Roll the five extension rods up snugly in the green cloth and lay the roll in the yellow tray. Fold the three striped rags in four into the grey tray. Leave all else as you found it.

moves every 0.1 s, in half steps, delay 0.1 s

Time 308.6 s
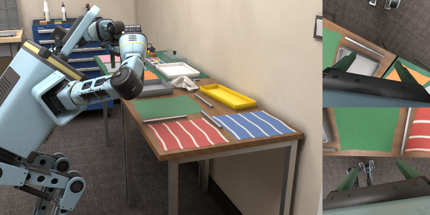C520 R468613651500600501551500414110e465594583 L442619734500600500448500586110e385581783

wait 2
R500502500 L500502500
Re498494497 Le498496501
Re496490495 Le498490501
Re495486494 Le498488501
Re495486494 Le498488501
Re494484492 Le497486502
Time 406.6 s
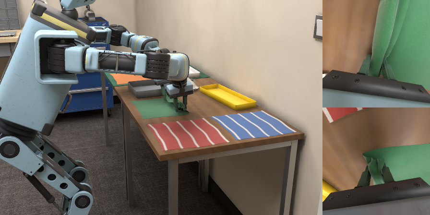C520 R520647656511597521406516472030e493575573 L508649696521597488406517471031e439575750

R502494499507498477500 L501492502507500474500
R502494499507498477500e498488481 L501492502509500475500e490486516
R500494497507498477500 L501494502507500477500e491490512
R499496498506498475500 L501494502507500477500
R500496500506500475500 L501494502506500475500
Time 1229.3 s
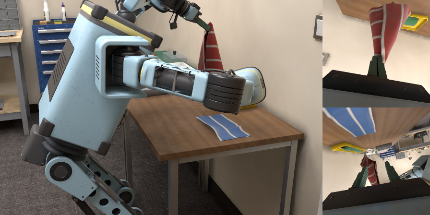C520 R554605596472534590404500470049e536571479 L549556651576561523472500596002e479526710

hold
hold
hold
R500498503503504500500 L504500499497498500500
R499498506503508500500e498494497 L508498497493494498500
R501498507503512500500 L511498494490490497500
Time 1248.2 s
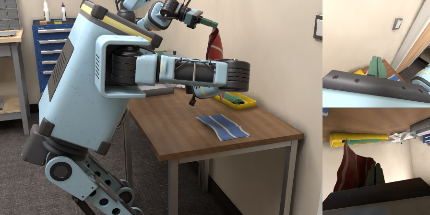C520 R549613655535521591407500536002e554577536 L558553653590531470466508406002e468567728

R501500492498494501500 L498504504492494503500
R503500488496490501500 L498506507488492504500
R504500482496488501500 L499506508487492505500
R504498479496486501500 L499508511482490506500
R504498476494484499500 L497510512481488508500
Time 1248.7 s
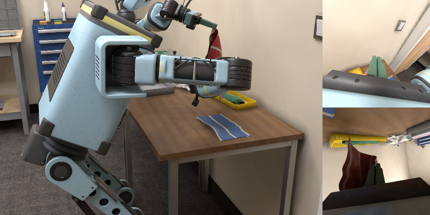C520 R550613651527524593404501528002e555573530 L558555655591532472472496404002e468568729

R504498476493482501500 L496512511481488508500
R506496475493482501500 L497510510479488509500
R506494475494484502500 L499510508479486509500
R507492474494484502500 L499510506481486508500
R506492472493482501500 L498510504481488508500
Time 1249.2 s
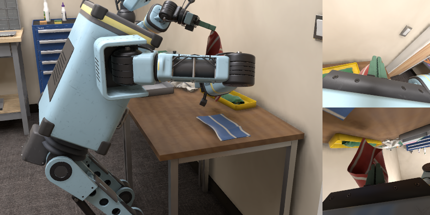C520 R551612644512530595401501513002e554567521 L557558658591534477485476404002e467571728

R507490474494482499500 L498510504481488508500e503500498
R507490474496484501500 L500510503481486508500
R506488472494484502500 L501510502481484508500
R508488471493482501500 L500510500482484506500
R509488473493482501500 L498510501482484506500
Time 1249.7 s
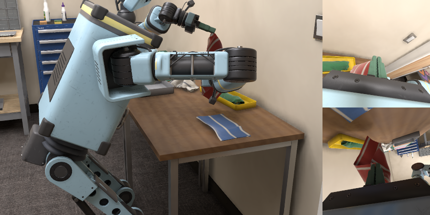C520 R553609637497535594400501497002e553561514 L557560658592536483499459409002e469572727

R509488473494482499500 L500510500481484508500
R508486471496484501500 L501510502481484508500
R509486470494484502500 L501510502483484508500
R509486470493484501500 L500510500483486508500
R512484470492488496500 L500510500482486506500
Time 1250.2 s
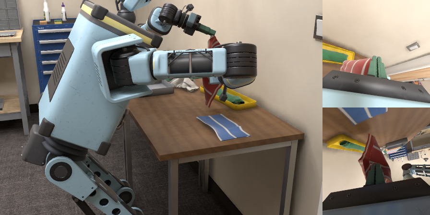C520 R556605629483540590402500482002e551557508 L557563659591540490515445418002e474574725

R514482469491492492500 L500510500482484506500
R517478466489494489500 L499510498481484508500
R518474465490496487500 L499512498482484509500
R521470466490496487500 L502514499483484508500
R521468466489496489500 L502512499482484506500e514500492
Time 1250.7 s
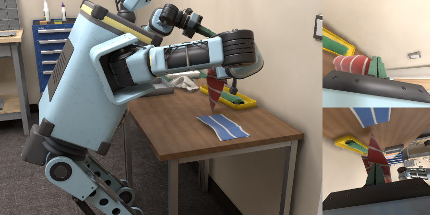C520 R560599620483550585403508476002e548547504 L557566658589545496530434432002e478576723

R522464467489496489500 L500512500481484505500
R520464467490496487500 L499514498481484505500
R521466468490496487500 L500516497482484504500
R519468470490496487500 L500514497482482504500
R519468472489498486500e482470486 L500516497481482502500
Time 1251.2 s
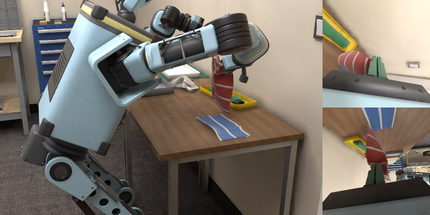C520 R566590611487559579405516472002e543536500 L557570658588548502542425449002e481578720

R517470474490502485500e484480482 L502518496481484502500
R516470475493504485500e484488480 L501518494483484501500
R516470475495502484500e484490480 L501518494483482501500
R517470476495502484500e485492481 L501520494481482502500
R517470479495504484500e485492481 L501520494481484502500
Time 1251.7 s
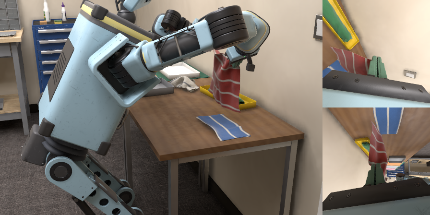C520 R570582604498566575408528473002e538533495 L557574657586550507549418470002e485582717

R515472480494504482500e486494483 L501520494481484502500
R514470479494502482500e488494484 L502520493481482502500
R512472480493502485500e490500485 L501520494484484502500
R510476484495502487500e495504487 L501518494486486501500
R509482488497502490500e496506488 L500516497488488501500
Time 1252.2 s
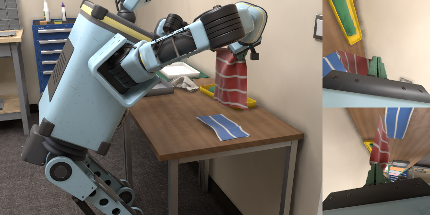C520 R574574599510569572412540474002e536532490 L557580655584552512554416491002e488587713

R507486492497502492500e497502492 L502510499493492501500
L502506499496496501500
hold
hold
hold
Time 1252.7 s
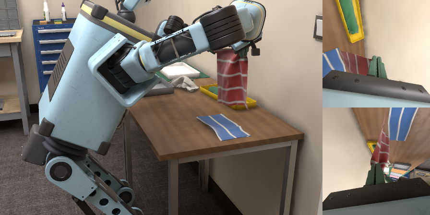C520 R575573598512570570413542474002e535532490 L558581654584553513554416496002e489588712

hold
hold
hold
hold
hold
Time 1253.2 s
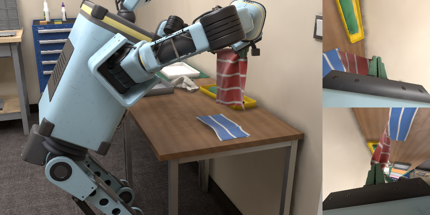C520 R575573598512570570413542474002e535532490 L557581654584553513554416496002e489588712

hold
hold
hold
hold
hold
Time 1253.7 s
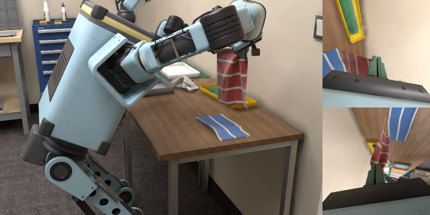C520 R575573598512570570413542474002e535532490 L557581654584553513554416496002e489588712

hold
hold
hold
hold
hold
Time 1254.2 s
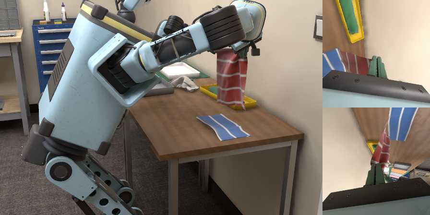C520 R575573598512570570413542474002e535532490 L557581654584553513554416496002e489588712

hold
hold
hold
hold
hold
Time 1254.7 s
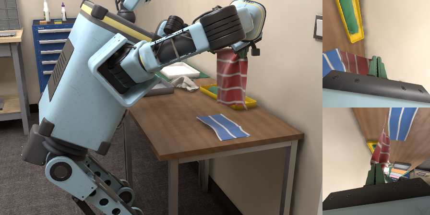C520 R575573598512570570413542474002e535532490 L557581654584553513554416496002e489588712

hold
hold
hold
hold
hold
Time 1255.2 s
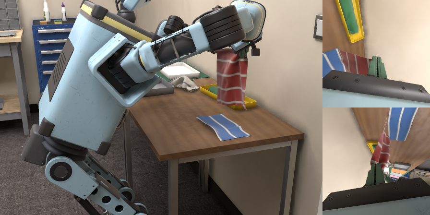C520 R575573598512570570413542474002e535532490 L557581654584553513554416496002e489588712

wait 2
B499501500
B497504500
L498500501 B495509500
B492514500
B489519500
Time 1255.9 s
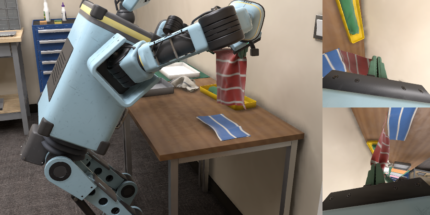C520 R573573600512570571413542474002e533532492 L556581656584553513554416496002e486588714

B486523499
B484527499
B482531499
B481534500
B480536500
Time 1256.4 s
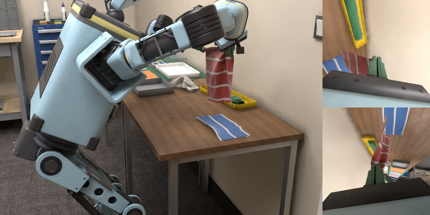C520 R561573611513570571413542474002e520532504 L544581667584553513554416496002e473588726

B479537500
B478537499
B478537499
B478537499
B479535499
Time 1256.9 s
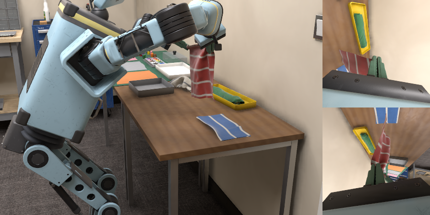C520 R544573626513570570413542474002e502532519 L527581682584553512554416496002e457588741

B481533499
B483531500
B484528500
B486523500
B489519500
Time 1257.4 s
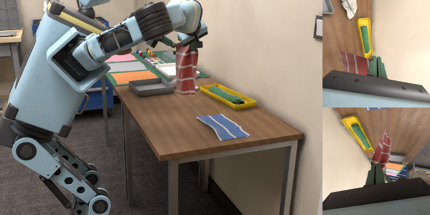C520 R530573640513570570413542474002e489532532 L513581696584553512554416496002e443588754

B492515500
B494510499
hold
hold
hold
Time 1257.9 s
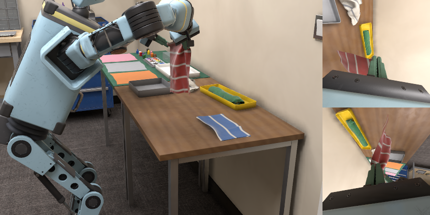C520 R525572644513570570413542474002e485532535 L508581700584553512554416496002e440588757

hold
hold
hold
hold
hold
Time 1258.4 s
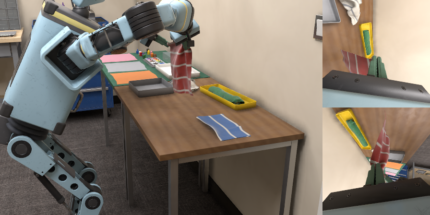C520 R525573643513570570413542474002e485532535 L508581700584553512554416496002e440588757

R500500500 L500500500
hold
hold
hold
R508502501499500498500 L508504504
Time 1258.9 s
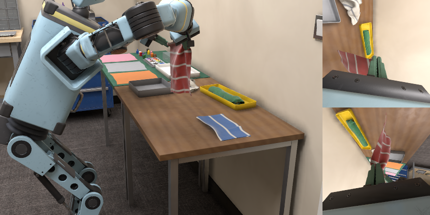C520 R525573644513570570413542474002e485532535 L508581700584553512554416496002e440588757

R519506505498502497500e510506510 L518506506
R529510511495504494500e517514515 L529512511501498502500
R535514513495504491500e520518520 L537514514
R544516514494504489500e521512527 L542516515498496501500
R550516515493506491500e519504531 L546516517498496501500
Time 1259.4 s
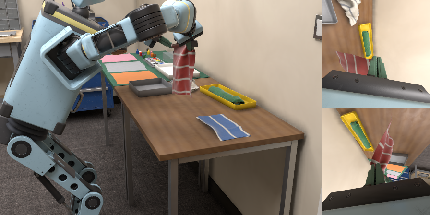C520 R532575646518572568414545475002e489535540 L515584702583554513555416496002e440589757

R549516517491506489500 L548518519
R549518517493506488500 L548518519500498500500
R551518516493506488500 L549518517501496502500
R550518515491506489500 L548516516500496503500
R545516513493504491500 L544514514
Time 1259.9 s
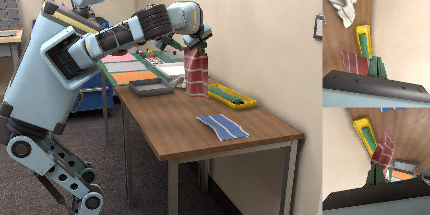C520 R545580650528574561418552476002e494535550 L528589707582555516556417498002e442591754

R541512514495504491500 L540514515500498500500
R531510511497504492500 L530512512500498500500
R521506507498504494500 L522508508e503494498
R511502504498502497500
R503500500499500498500
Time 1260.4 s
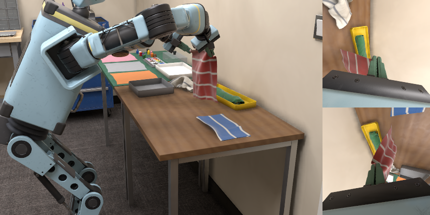C520 R554583653535574557420556477002e496535556 L536592710581556517557418499002e443590753

hold
L500500500
R500500500
hold
hold
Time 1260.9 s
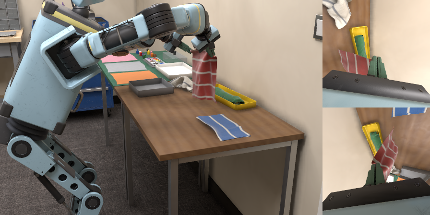C520 R554583653535575557421556476002e496535556 L536592710581556517557418499002e443590753

hold
hold
hold
R496506498499502498500 L497506500498498501500
R490514497496502498500 L492514499
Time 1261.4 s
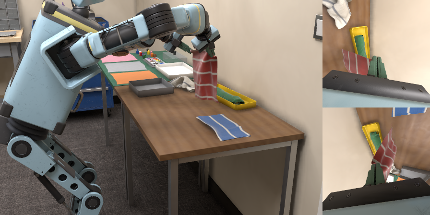C520 R554583653535575556421556476002e496535556 L536592710581556517557418499002e443591753

R485518497495502497500 L488518497
R483518495496504498500 L486520495500500503500
R481522495494504499500 L483522495
R481524495494504499500e500504497 L482522494
R479524493494504499500e501506494 L482522494500500503500
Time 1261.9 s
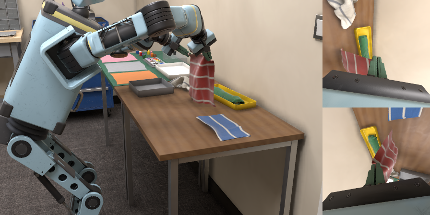C520 R550588652538576552421556476002e495534555 L533597709580557517558419500002e441594754

R477524493496502498500 L481524495
R474524493496502498500 L478524494500500503500
R473526491494504499500e501506494 L475528494500500503500
R471526492494504499500e504516492 L474528493498500504500
R471528492496502501500 L475528491498500504500
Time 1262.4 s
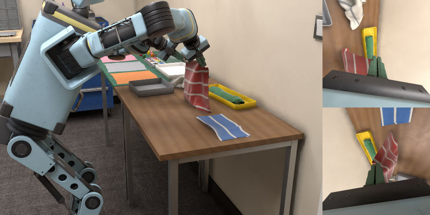C520 R543595650541578547420556476002e495535553 L527604707579559517560420500002e438598755

R470528491496502501500 L474526490500500503500
R469528489496502501500 L471528492501500504500
R467528490496502501500 L469528493499500506500
R467530490496502501500 L471530492e487508505
R467530490496504501500 L470530491498500504500
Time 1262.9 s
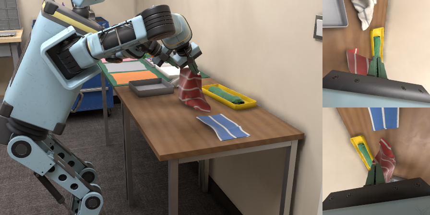C520 R535602647541580543420554476002e495536552 L519611705577562516563422501002e434601756

R467530490496502501500 L470530491499500506500
R464530490496502501500 L470530491
R464530490496502501500 L470530491498500504500
R464532490e501504502 L468530492499500506500
R467532490497502500500 L471530492499500506500
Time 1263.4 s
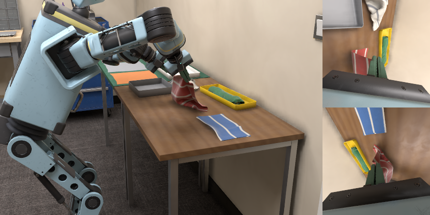C520 R526611645542582539419553475002e496538552 L511619702574565515566425501002e430605757

R467530490497502500500 L470530491
R467530490 L470530491498500504500
R467530490497500502500 L470530491499500506500e487508503
R467528490 L471530492499500506500
R467530490498502501500 L471528492
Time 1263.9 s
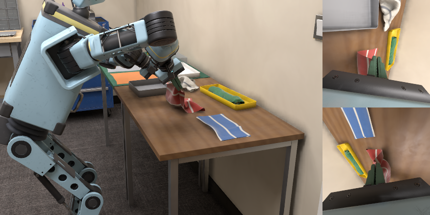C520 R517619642541583536418551475002e497541552 L503627700572568515569427502002e427609757

R467530490498502501500 L471528492498500504500
R468528492496502501500 L474524493499498506500
R471526492 L474524493e493506501
R471526492498500501500 L474522493500500503500e495496507
R473526491498500501500 L475520491498500504500e497490510
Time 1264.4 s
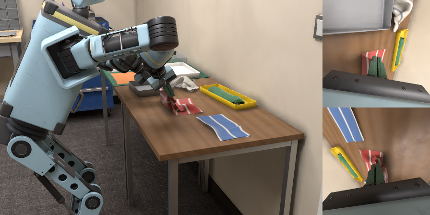C520 R508626640541585534417550475002e499546553 L495634698569571515571430503002e423611757

R473524491497502502500 L478518492498500504500e502488509
R474524493 L477518493499500506500e502488509
R477522493 L478518494e502488509
R477520493498500501500 L481514495500500503500e502488506
R479518493496500501500 L481514495500500503500e502490506
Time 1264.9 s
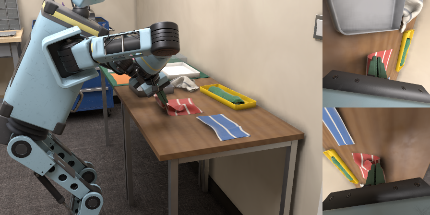C520 R501633637540586532416549475002e500551555 L489639696567573514573432503002e424608759

R481518495 L481512495500500503500e504492505
R481516495498502501500 L483510495500500503500e504492505
R483514495 L486508495500500503500e502492503
R490508497498500501500 L493506498e501494502
Le501498502
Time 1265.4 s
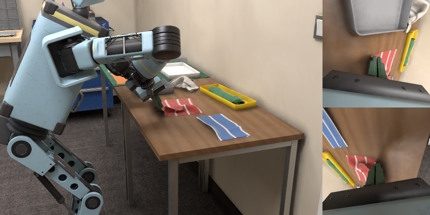C520 R496637636539587530416547475002e501553557 L485641695565574514575434503002e425606760

hold
hold
hold
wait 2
R496506498500502500500 L499498498500502500512
R489512496499502498500 L498496497500502500514
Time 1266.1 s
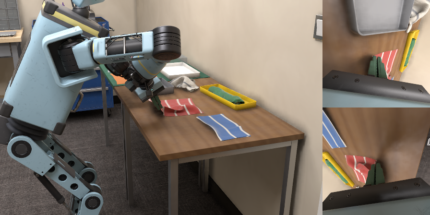C520 R496637636539587530416547474002e501554557 L485641695565574514575434503002e425606760

R485516494497502500500e505506513
R483518495498500504500 L497496500
R481520495498500507500 L491494512501502502500
R478520494497500510500 L486490524504506505500
R475522494497500510500 L485488532507510509500
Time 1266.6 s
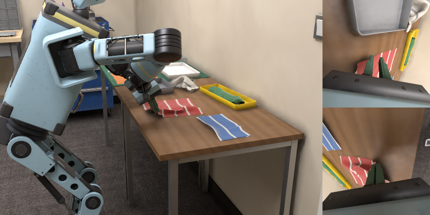C520 R492642634537589528414544474002e502556559 L484640696565575513575434501016e423604763

R478518494498500507500e502524496 L485484532509514511500
R483514495498500507500e500528490 L489478529512518516500
R489508496499500506512e499520488 L493474523513520520500
R498504497e498510491 L500476516511522524500
R503498500498500501514 L500478510510524525503
